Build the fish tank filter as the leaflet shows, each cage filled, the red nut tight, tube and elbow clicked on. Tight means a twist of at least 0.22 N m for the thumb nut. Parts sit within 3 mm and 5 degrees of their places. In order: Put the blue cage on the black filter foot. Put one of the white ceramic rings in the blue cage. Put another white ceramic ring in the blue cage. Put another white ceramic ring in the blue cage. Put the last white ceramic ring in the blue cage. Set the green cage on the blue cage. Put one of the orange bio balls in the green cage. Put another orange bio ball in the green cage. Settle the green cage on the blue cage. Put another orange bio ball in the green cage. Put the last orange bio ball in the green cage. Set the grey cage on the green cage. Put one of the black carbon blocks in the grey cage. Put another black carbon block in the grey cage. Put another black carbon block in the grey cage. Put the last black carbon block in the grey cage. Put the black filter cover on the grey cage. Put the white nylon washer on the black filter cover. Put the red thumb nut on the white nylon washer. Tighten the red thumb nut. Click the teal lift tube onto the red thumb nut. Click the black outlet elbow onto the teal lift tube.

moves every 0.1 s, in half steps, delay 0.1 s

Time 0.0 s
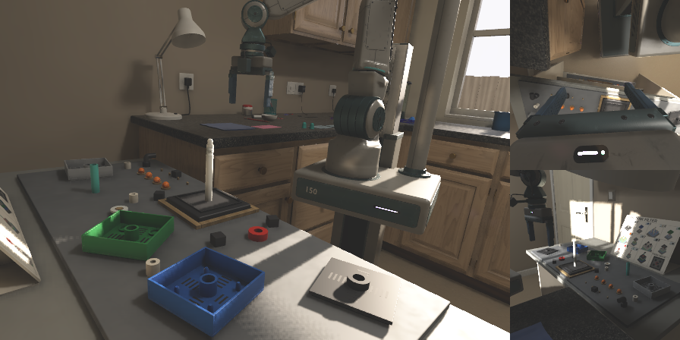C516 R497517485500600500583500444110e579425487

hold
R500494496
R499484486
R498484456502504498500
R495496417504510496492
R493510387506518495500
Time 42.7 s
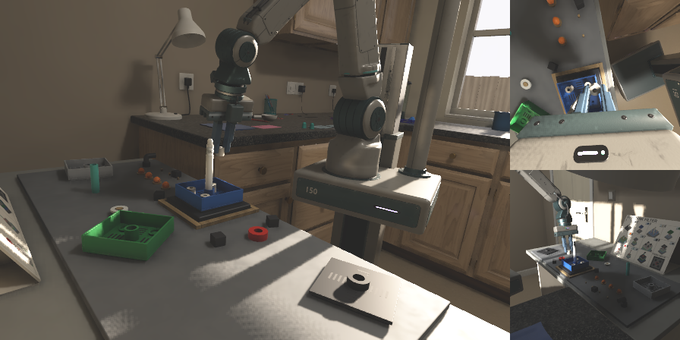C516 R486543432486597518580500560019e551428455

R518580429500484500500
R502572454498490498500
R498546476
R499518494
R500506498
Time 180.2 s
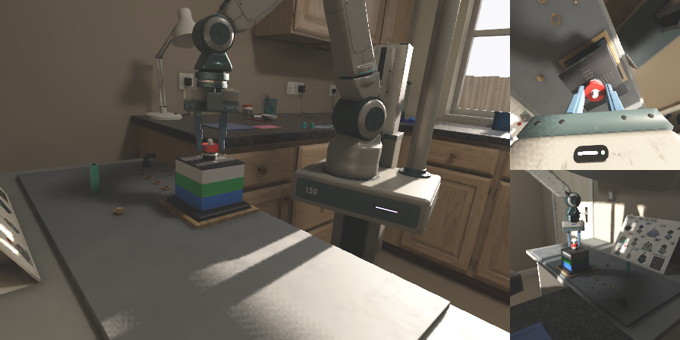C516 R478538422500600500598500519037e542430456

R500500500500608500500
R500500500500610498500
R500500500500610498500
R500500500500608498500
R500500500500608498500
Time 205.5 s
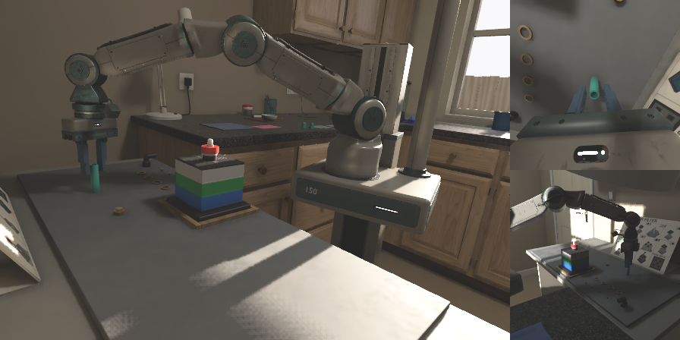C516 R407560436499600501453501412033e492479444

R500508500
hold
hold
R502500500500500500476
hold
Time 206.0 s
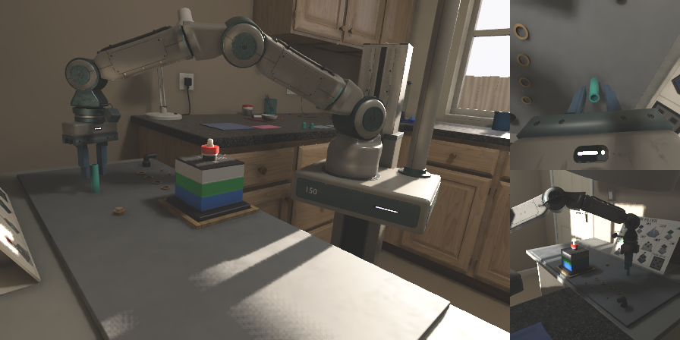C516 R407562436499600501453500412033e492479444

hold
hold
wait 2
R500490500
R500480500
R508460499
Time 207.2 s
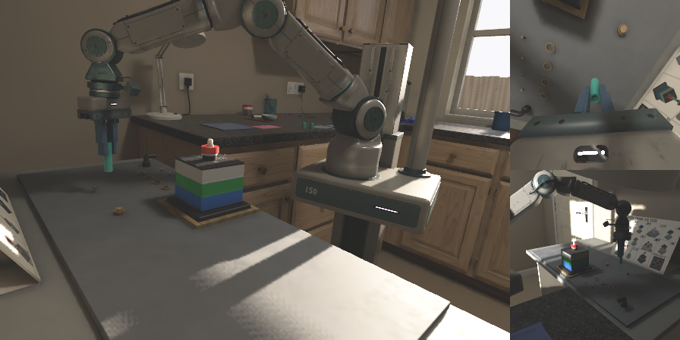C516 R420545433498600500464500407017e502464443

R610430477500464498500
R612430475500464498500
R612430475500464498500
R614432475500464498500
R616438478500464498500
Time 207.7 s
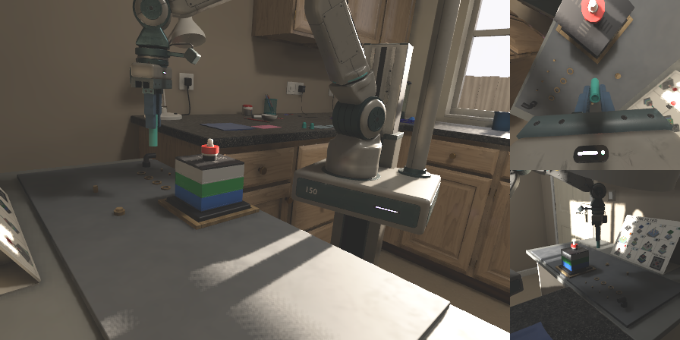C516 R448527427498600500495500400017e527440446

R616448480502464498500
R606470485502472498500
R589494491500482498500
R561510495500490498500
R534512497
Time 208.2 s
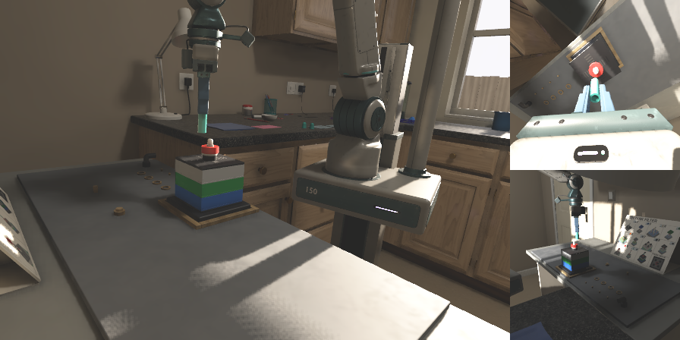C516 R475519422499600500519500402017e549428455

R514508499
R504504500
hold
hold
hold
hold
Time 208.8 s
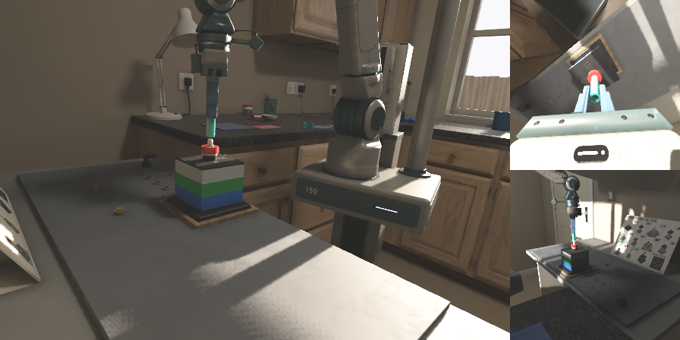C516 R478520422499600500520500402017e552427456

hold
R498504500
R498510500
R500518500
R500522500
R500524500
R500522500
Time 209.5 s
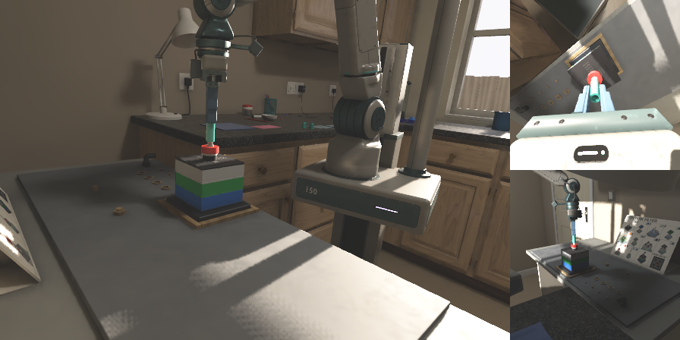C516 R478524422499600500520501402017e550428455

R500516500
R500518500
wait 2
R500514498
R500508498
R500502500
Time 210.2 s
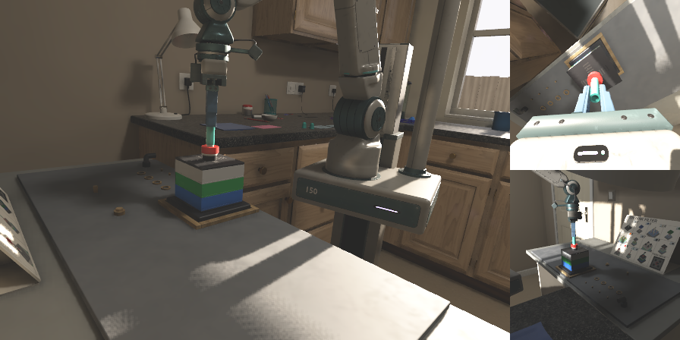C516 R478525422499600500520500402017e550428455

R500496500
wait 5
R500500500
hold
hold
hold
R500500500500500500510
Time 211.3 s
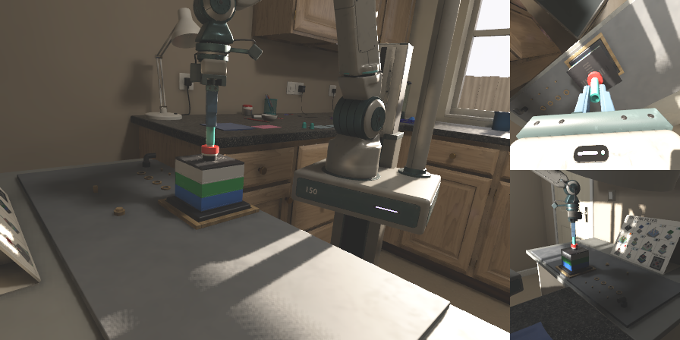C516 R478525422500600500520500402017e550428455

R500500500500500500509
hold
hold
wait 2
R500488500
R500470500
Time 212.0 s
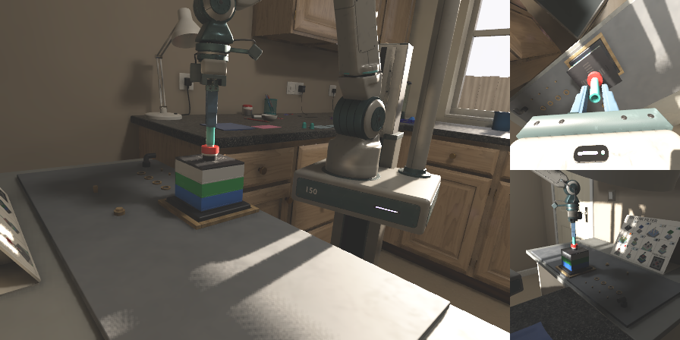C516 R478525422500600500520500402026e550428455

R500446500
R496436506500498500500
R471456538500494500500
R442490573500490500500
R424524596500486500500
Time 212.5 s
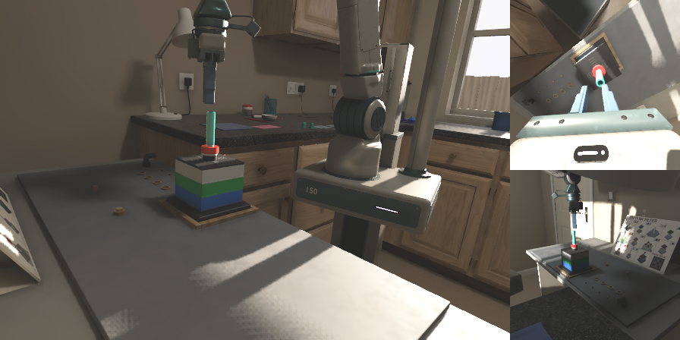C516 R474513427499600500522500403026e553427458

R422542598500484500503
R424550598500482500500
R424554598500482502500
R424554598500482502500
R426552598502482502500
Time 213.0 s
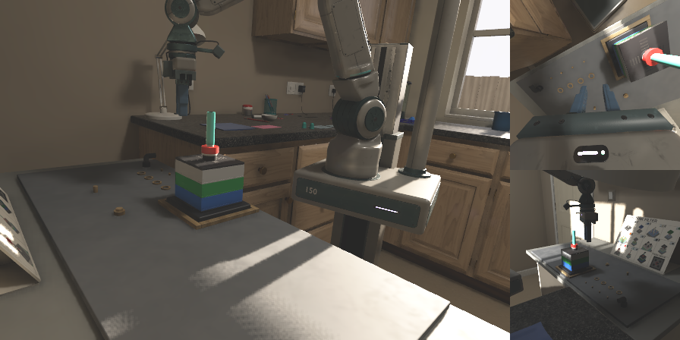C516 R454525453499600500537500407029e538432458

R426552596502480500500
R426554596500480500500
R424554596500482502500
R424554598500482502503
R424552596500482502500
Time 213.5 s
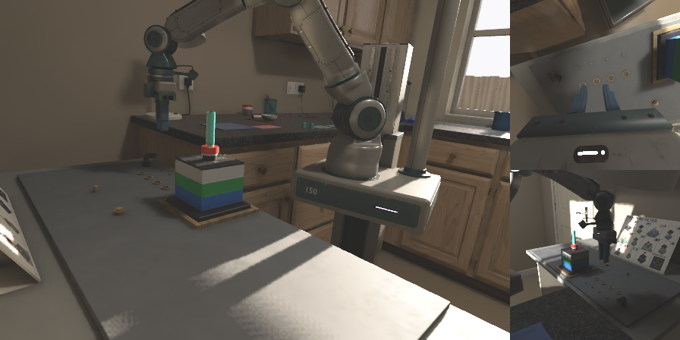C516 R435539479500600501552501415029e517443464

R426554594500482502500
R430554589500484502500
R439554577502488502500
R462548549
R485536517
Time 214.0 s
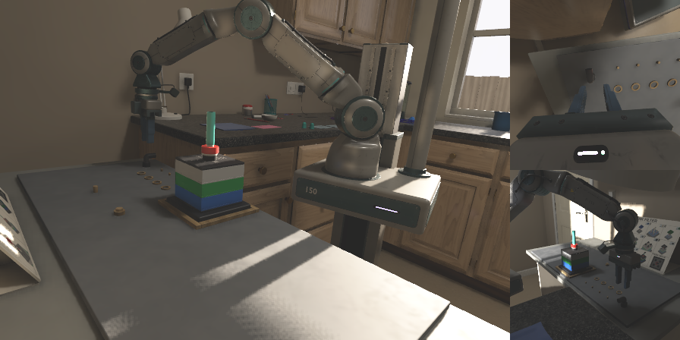C516 R418553502500600501564501423032e498461477

R498518498
R500506498500500500500
hold
hold
hold
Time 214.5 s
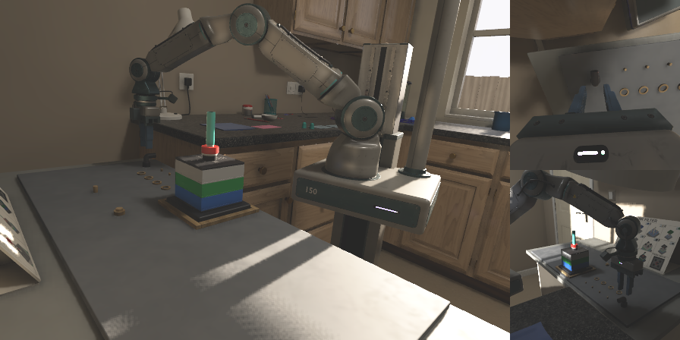C516 R417556503500600501564501423032e496464478

hold
R500506498
R500514498
R502526498
R502532500
R500534500
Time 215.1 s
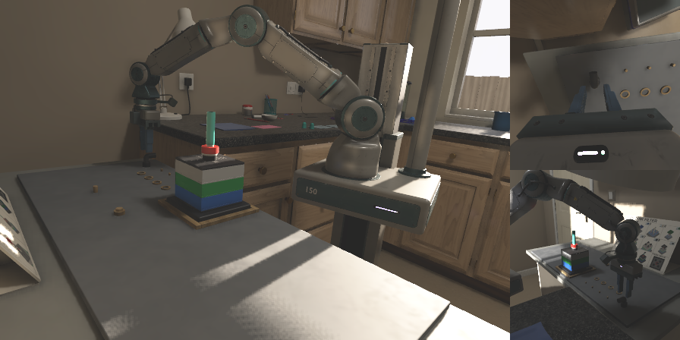C516 R418560502500600501564501423032e495465478

R500532500
R500526500
R500516502
hold
hold
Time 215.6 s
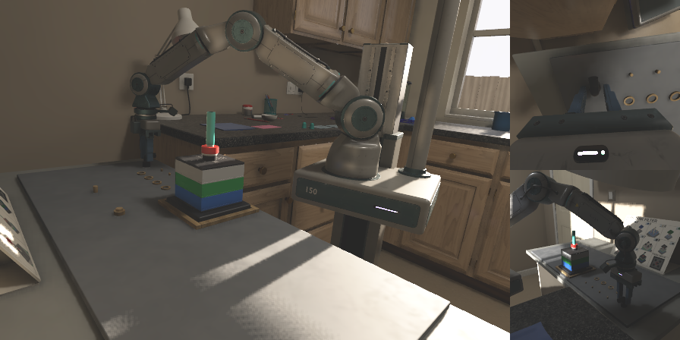C516 R417567502500600501564501423032e493468479

R500500498500498500477
hold
R500500500500500500500
hold
hold
hold
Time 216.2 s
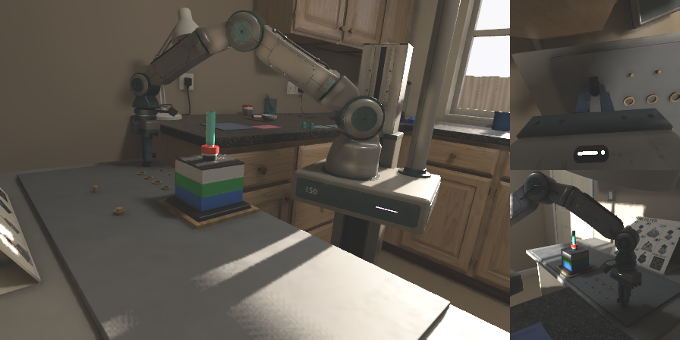C516 R417567502500600501564501423016e493468479

R502482498
R507462493500496500500
R527442466498484502500
R548432436496470504500
R561424417496456504500
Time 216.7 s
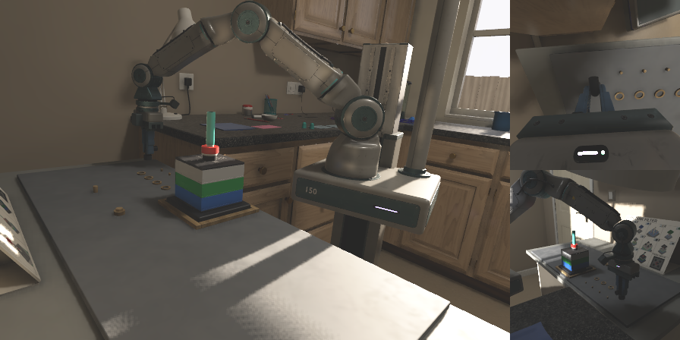C516 R421558498498600500570501428016e496463478

R568424411494446503500
R570426411492440503500
R570426411492440503500
R568426409492440501500
R568428407490438499500
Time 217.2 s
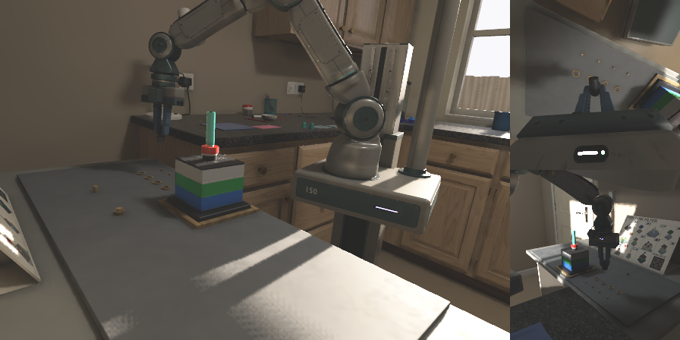C516 R438539475496600493595502470016e517442473

R570428410490438499500
R570426410490440499500
R568426409490440497500
R568428409490438495500
R570432408490438495500
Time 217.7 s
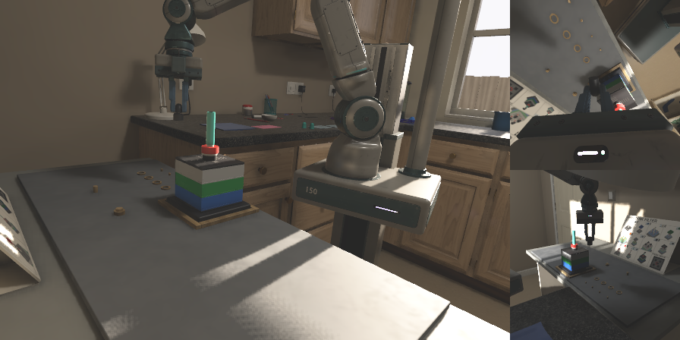C516 R455520451503599484597501524016e534432471

R572436406490440495500
R574454406492448495500
R572476412494458496500
R556498434496474496500
R535510461
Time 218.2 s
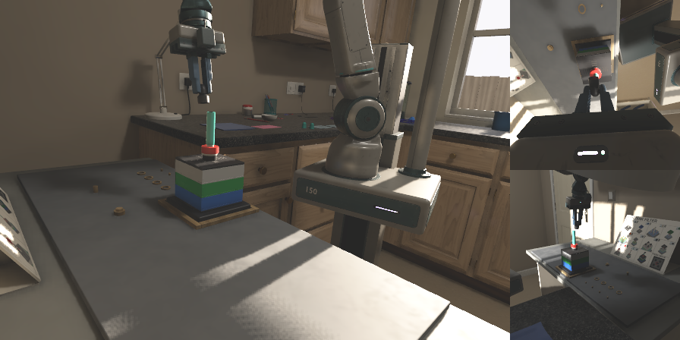C516 R473509427515597482576500565016e544428467

R515512483
hold
hold
hold
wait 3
R500506500
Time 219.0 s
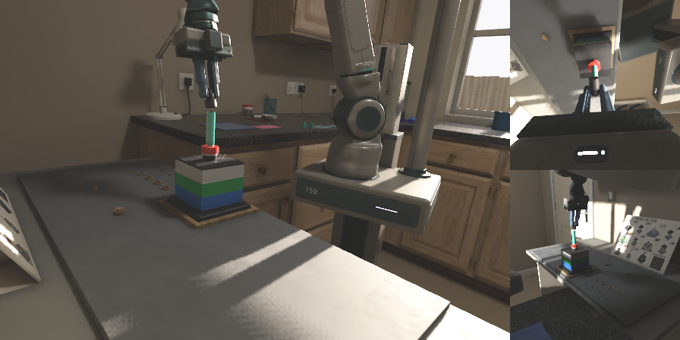C516 R477510424516597482575500566016e545428466

R500512500
R500512500
R500508500
hold
R502500498
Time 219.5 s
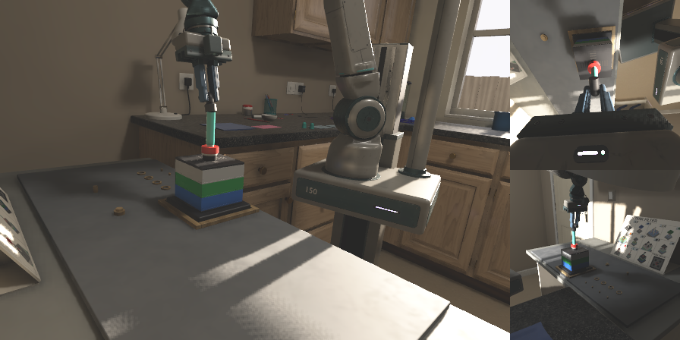C516 R477513424516597482575500566016e544428466

R502500496
R502500496500500502500
R502502496504500504500
R502502498506500504500
R502504496511500509500
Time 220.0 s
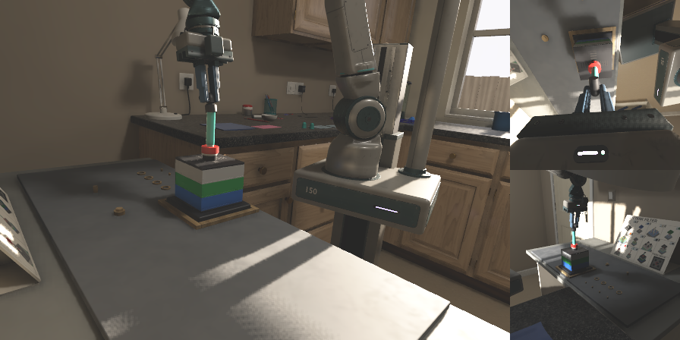C516 R477513423514598484575500566016e545428466

R502504496515500513500
R504506498520500520500
R504506498522500520500
R502502498515500513500
hold
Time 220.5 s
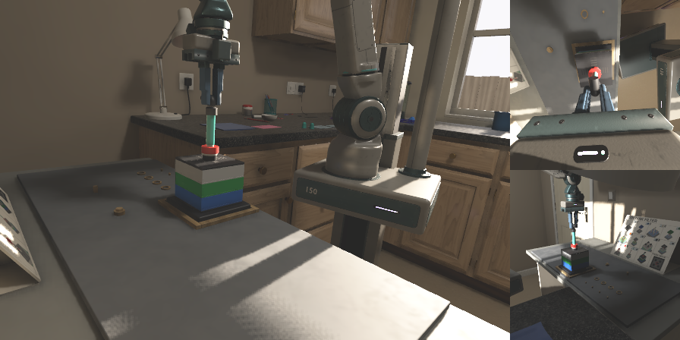C516 R478514422500600499575500566016e550427464

hold
R500504500500500500500
R498506500
R500510500
R500514502
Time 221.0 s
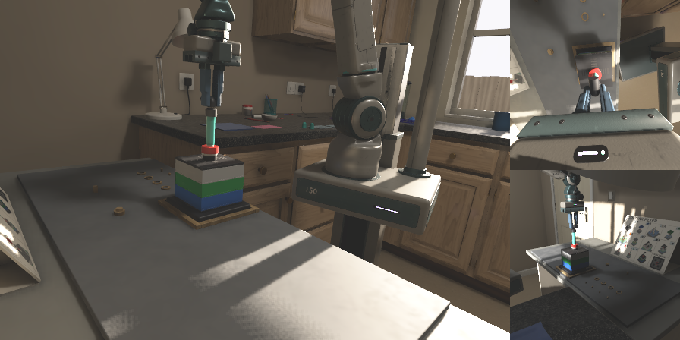C516 R477515422499600500575500566016e550427464

R500516500
R500518500
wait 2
R500512500
R500506500
R500500500
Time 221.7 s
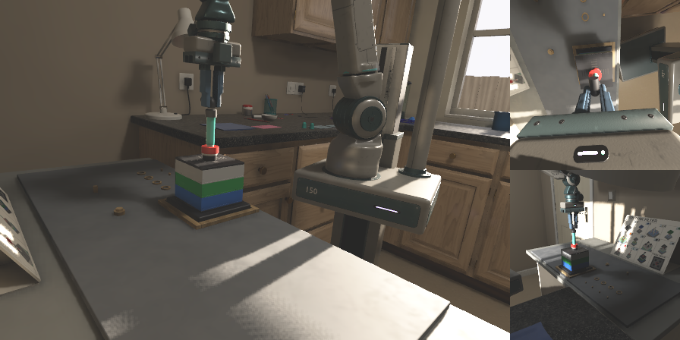C516 R477515422499600500575501566016e550427463

R500494500
hold
hold
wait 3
R500500500
hold
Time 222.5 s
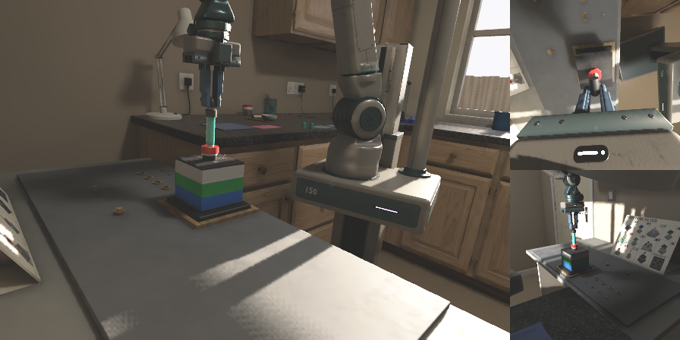C516 R477515422499600500575500566016e550427463

hold
hold
R500500500500500500510
R500500500500500500509
hold
hold
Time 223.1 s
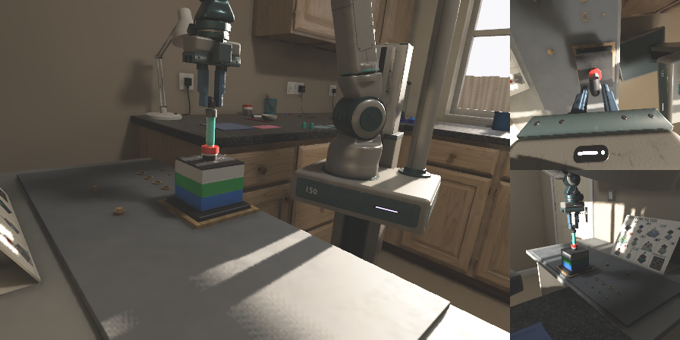C516 R477515422499600500575500566025e550427463

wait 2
R500490500
R500476500
R500456500
R506440502500500500522
R529432516
R558436531500500500526
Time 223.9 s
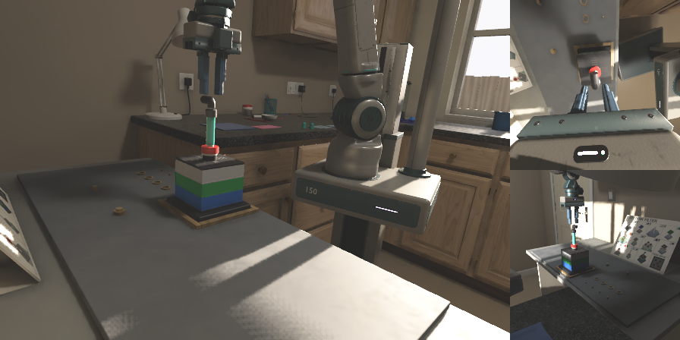C516 R478507422499600500575500566040e552426464

R577456543
R581478543500500500504
R563492535
R542494524
R519498512
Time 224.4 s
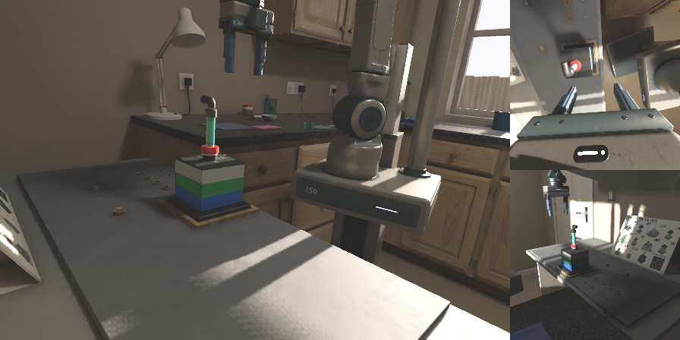C516 R495497431499600500575501566070e573423470

hold
hold
hold
hold
hold
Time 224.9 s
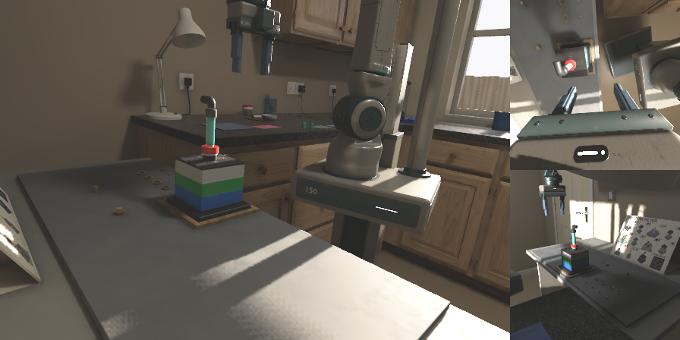C516 R497496433499600500575501566070e576423471

hold
hold
hold
hold
hold
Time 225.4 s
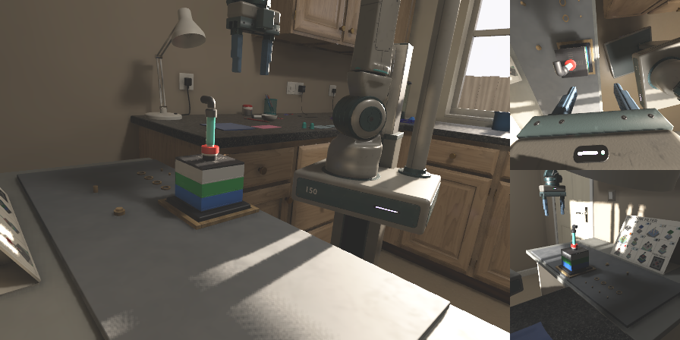C516 R497496433499600500575501566070e576423471

hold
hold
hold
hold
hold
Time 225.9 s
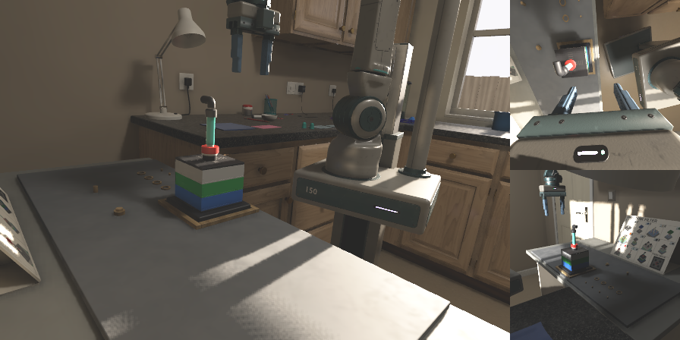C516 R497496433499600500575501566070e576423471

done
